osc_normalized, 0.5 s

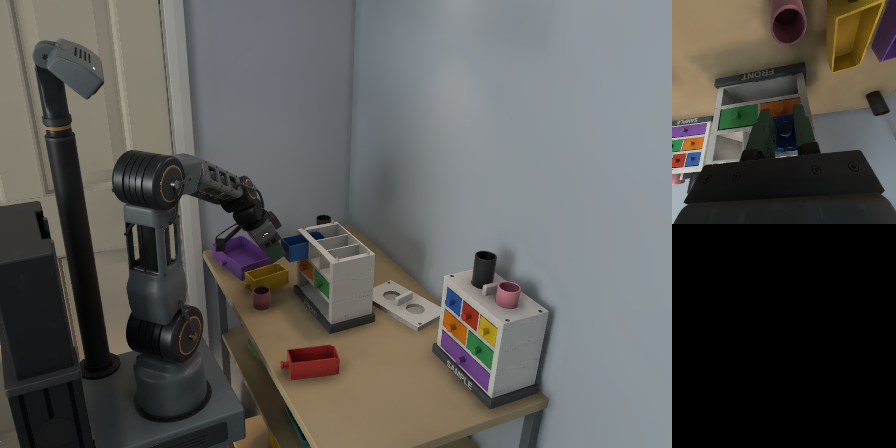R 379 203 161, 47 -1 -88, 2 100 0, 24. Base. Camera -142 -1053 870, 44 79 -42, 88 -47 2

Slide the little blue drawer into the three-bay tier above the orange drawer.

[0.218, -0.005, 0.027, 0.000, 0.000, 0.000, 0.59, 0.000, 0.000, 0.000]
